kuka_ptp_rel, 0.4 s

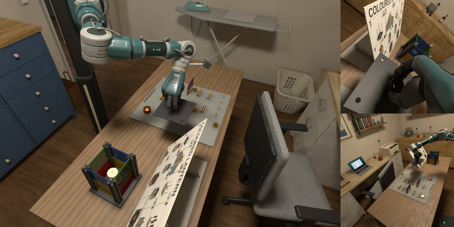R joints 92 81 -103 97 64 -106 137, 402 -530 210, 0 0 -100, -53 -85 0, 26, tips 15 26 124, 24 65 126, 5 67 125, -10 34 66, -20 40 54. Torso joints 824. Base. Camera 289 -1145 769, 10 71 -70, 99 -13 2

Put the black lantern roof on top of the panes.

PTP_REL {A1 -0.89, A2 15.42, A3 2.58, A4 4.14, A5 -5.73, A6 3.39, A7 -10.41}
GRIP(11.2)
